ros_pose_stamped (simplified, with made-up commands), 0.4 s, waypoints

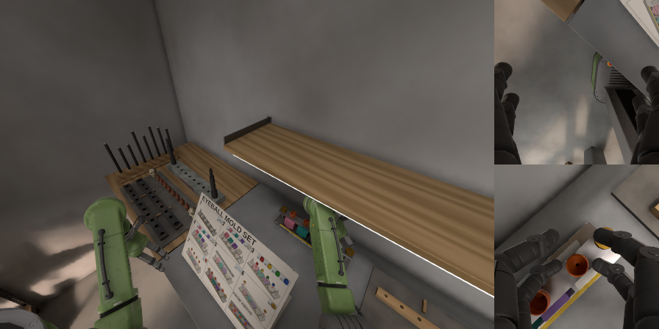R 521 -335 114, 9 -57 -82, -99 -16 0, 34, tips 19 -25 147, 18 25 147, -18 25 147, -18 -25 147. L 369 380 136, 0 0 -100, 0 -100 0, 126, tips 18 74 147, 18 -74 147, -18 -74 147, -18 74 147. Base. Camera 120 7 746, 80 6 -59, 7 -100 0
right_pose: {position: {x: 0.5206, y: -0.3347, z: 0.1137}, orientation: {x: 0.727, y: -0.616, z: 0.230, w: 0.197}}
right_gripper: {position: 0.0339}
right_thumb: {thumb_x: 0.0187, thumb_y: -0.0247, thumb_z: 0.1467}
right_index: {index_x: 0.0184, index_y: 0.0252, index_z: 0.1468}
right_middle: {middle_x: -0.0184, middle_y: 0.0249, middle_z: 0.1465}
right_ring: {ring_x: -0.0184, ring_y: -0.0249, ring_z: 0.1466}
left_pose: {position: {x: 0.3695, y: 0.3798, z: 0.1365}, orientation: {x: 1.000, y: 0.000, z: 0.000, w: 0.000}}
left_gripper: {position: 0.1261}
left_thumb: {thumb_x: 0.0184, thumb_y: 0.0740, thumb_z: 0.1466}
left_index: {index_x: 0.0184, index_y: -0.0741, index_z: 0.1465}
left_middle: {middle_x: -0.0184, middle_y: -0.0741, middle_z: 0.1465}
left_ring: {ring_x: -0.0184, ring_y: 0.0741, ring_z: 0.1465}
base: {forward: 0.0000, left: 0.0000, turn_left: 0.000}

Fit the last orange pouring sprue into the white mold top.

right_pose: {position: {x: 0.5180, y: -0.3447, z: 0.1283}, orientation: {x: 0.681, y: -0.653, z: 0.228, w: 0.239}}
right_gripper: {position: 0.0341}
right_thumb: {thumb_x: 0.0187, thumb_y: -0.0248, thumb_z: 0.1467}
right_index: {index_x: 0.0184, index_y: 0.0253, index_z: 0.1467}
right_middle: {middle_x: -0.0184, middle_y: 0.0244, middle_z: 0.1468}
right_ring: {ring_x: -0.0184, ring_y: -0.0244, ring_z: 0.1468}
left_pose: {position: {x: 0.3694, y: 0.3797, z: 0.1365}, orientation: {x: 1.000, y: 0.000, z: 0.000, w: 0.000}}
base: {forward: 0.0001, left: -0.0001, turn_left: 0.000}
